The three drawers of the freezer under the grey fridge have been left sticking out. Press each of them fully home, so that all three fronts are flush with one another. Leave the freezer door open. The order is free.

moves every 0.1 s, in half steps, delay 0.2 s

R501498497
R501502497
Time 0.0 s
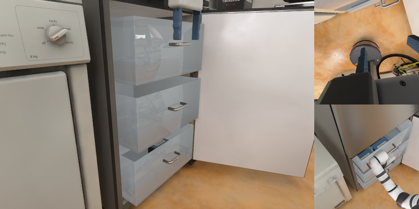C518 R516501405500600500563500578096e558466356

R499512498e500512500
R500522500e500524500
R500532500e500534500
R501542497e502540499
R501552497e503544498
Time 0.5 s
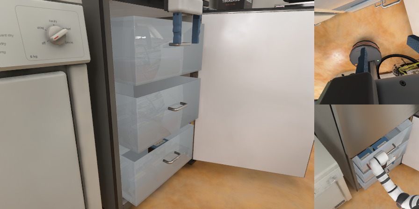C518 R516504405500600500563500578096e558468356

R499546498e502542499
R499538498e500540500
R501536497e500540500
R501538497e500540500
R501540497e500540500
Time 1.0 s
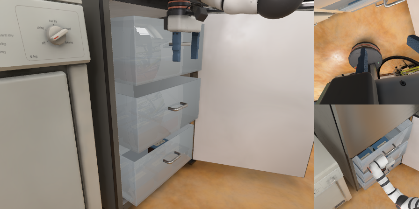C518 R516517405500600500563500578096e558480356

R499538498e500540500
R500538500e500540500
R502538499e500540500
R501538497e500540500
R499540498e500540500
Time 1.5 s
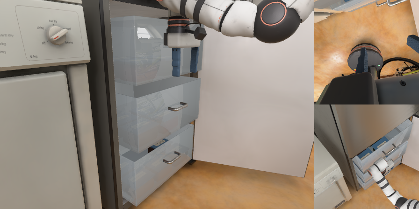C518 R516529405500600500563500578096e558491356

R499538498e500540500
R500538500e500540500
R501538497e500540500
R501538497e500540500
R499532498e498538501
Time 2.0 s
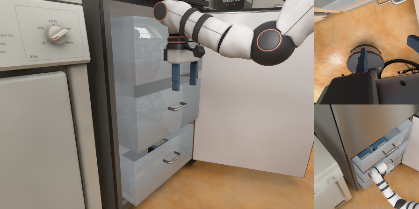C518 R516540405500600500563500578096e558502356

R500522500e497534502
R502510499e498520501
hold
R499500498
hold
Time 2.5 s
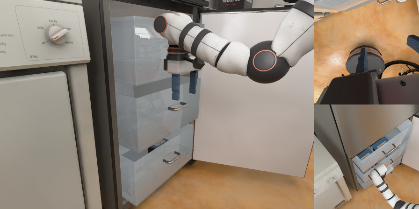C518 R517546405500600500563500578096e558512356

hold
R500500500501500502460
R499500506506500505460
R499498513510500510460
R498496521514500517460
R496494529519500524460
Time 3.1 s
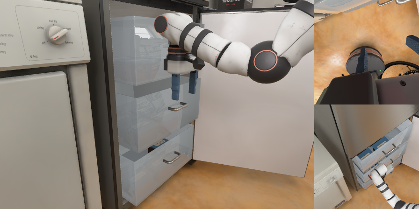C518 R516546406498600502563500578086e558512356

R496490532521500527460
R496484532524500527460
R497478531525500529478
R497476531522500528500
R500472532522502528500
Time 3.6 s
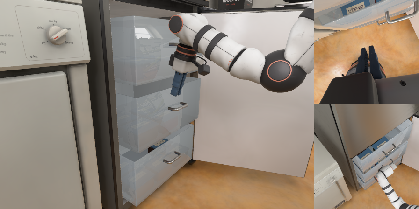C518 R515544414477595519563500578005e566517354

R499466530522502528500
R501462529524500527500
R501460529524500527500
R501454529523500530500
R498452528522500528500
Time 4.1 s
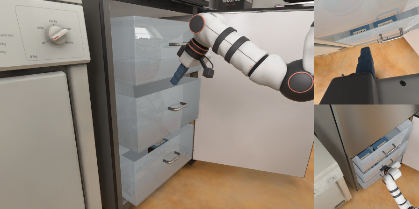C518 R515535423453579538563500578000e577521353

R493450529523500526500
R489454530522500524500
R479466529514500517500
R470480530508500512500
R463492531
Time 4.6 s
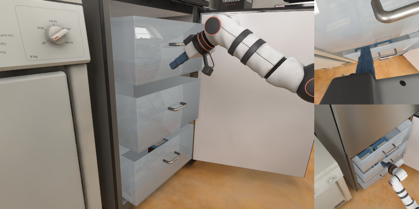C518 R514522432435555552563500578000e587522356

R461498532
R451498539
R437500549
R433500551
R437500549
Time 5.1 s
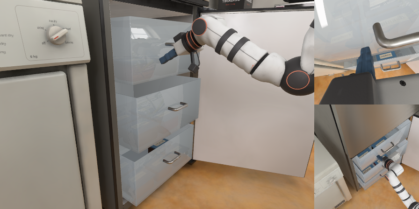C518 R503520441432550554562500578000e579519363

R445500543
R453502537
R467502526
R479502515
R490500507
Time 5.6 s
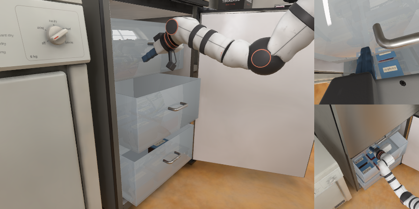C518 R487519454432550554562500578000e564509373

hold
hold
R505502494
R524502478
R551502457
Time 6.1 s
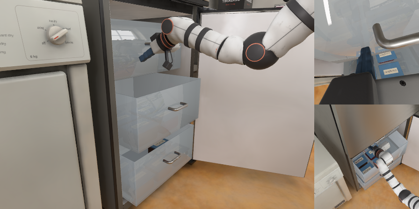C518 R485520456433550554563500578000e562507374

R569502442
R578510434499500498500
R580518433
R576532438497498495500
R569550442494498492500
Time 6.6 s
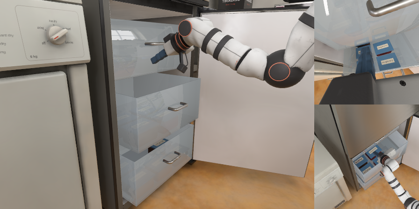C518 R499521444433550555563500577000e575517365

R555574452492500491500
R538592467490500490500
R517600486492498488500
R497596502494498492500
R477570516497500495500
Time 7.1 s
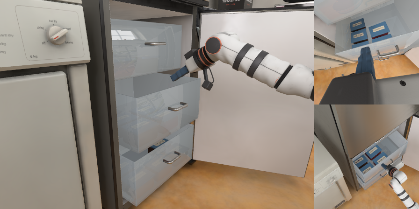C518 R516537431437557552563500577000e592523352

R465540527
R460518530
R460504530
R452498536
R440496547
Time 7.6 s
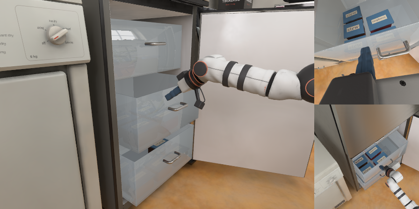C518 R510554436438561550563500578000e585522356

R434496553
R434498553
R440498547
R448500541
R462500529
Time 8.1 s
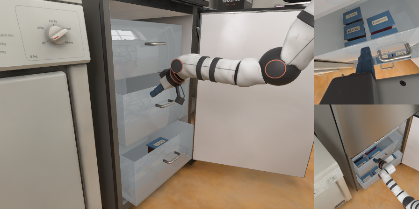C518 R494554449438561549562500578000e569514368

R476500519
R488500508
hold
hold
R512500489
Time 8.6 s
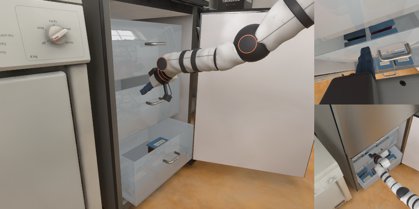C518 R485554456439562549563500578000e558503376

R531500474
R554500455
R573498440
R580498433
R577500435
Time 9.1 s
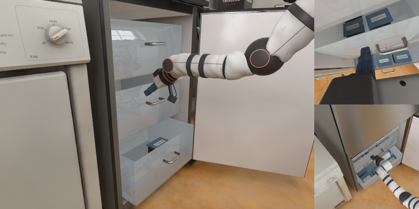C518 R492554451439562550563500578000e566512370

R561502448
R542500466
R522500482
hold
hold
